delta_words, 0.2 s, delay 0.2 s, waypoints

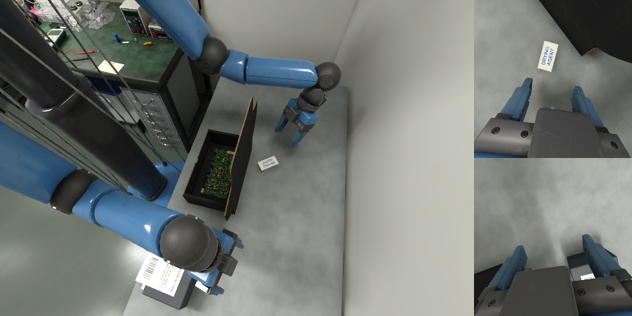R -43 577 25, 23 97 -12, -44 0 -90, 94. L 142 625 419, -36 90 -24, -47 4 88, 67. Base. Camera 733, -3 88 48, 100 4 0

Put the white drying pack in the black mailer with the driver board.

R right 0 L right 2 down 18 near 20 cw 3 tipleft 6 B500500500
